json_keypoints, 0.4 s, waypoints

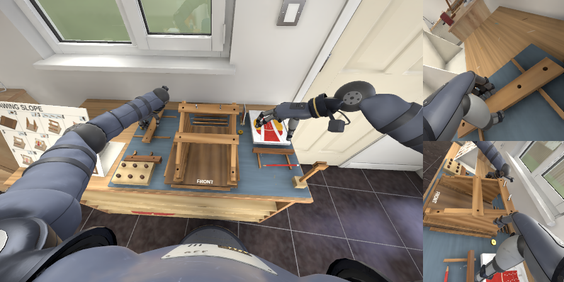R 495 -181 991, 5 13 -99, 37 92 14, 96, tips 15 -12 123, 24 106 124, 7 107 125, -10 40 66, -22 39 60. L 636 386 821, 0 0 -100, 0 -100 0, 34, tips 16 -23 124, 21 -72 125, 4 -72 125, -12 -72 122, -27 -70 109. Base. Head 6 52. Camera 126 8 1377, 61 6 -79, 11 -99 0
{"right": {"points": [488.9, -196.4, 1109.7, 473.2, -234.4, 982.9, 516.6, -128.0, 998.7], "thumb": [15.5, -12.5, 122.9], "index": [23.6, 105.9, 124.2], "middle": [6.7, 106.5, 125.1], "ring": [-9.9, 40.4, 66.4], "little": [-21.5, 38.7, 59.6]}, "left": {"points": [636.5, 385.2, 941.0, 636.4, 358.6, 820.9, 636.1, 413.1, 821.2], "thumb": [16.3, -22.8, 124.2], "index": [20.6, -72.4, 125.3], "middle": [3.9, -72.1, 125.1], "ring": [-12.2, -71.6, 121.7], "little": [-27.4, -69.6, 109.4]}, "base": [0.0, 0.0, 0.000], "head": [0.105, 0.909]}

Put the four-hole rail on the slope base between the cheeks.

{"right": {"points": [488.1, -196.8, 1109.9, 472.6, -234.8, 983.1, 515.9, -128.4, 998.9], "thumb": [15.5, -12.5, 123.1], "index": [23.7, 105.9, 124.4], "middle": [6.8, 106.6, 125.1], "ring": [-10.0, 40.6, 66.3], "little": [-21.4, 38.7, 59.5]}, "left": {"points": [612.9, 374.8, 973.8, 618.0, 347.9, 855.3, 619.6, 387.6, 853.0], "thumb": [15.3, -38.2, 120.7], "index": [20.6, -63.8, 123.8], "middle": [3.9, -66.6, 123.6], "ring": [-12.3, -68.5, 120.8], "little": [-27.3, -70.2, 109.4]}}
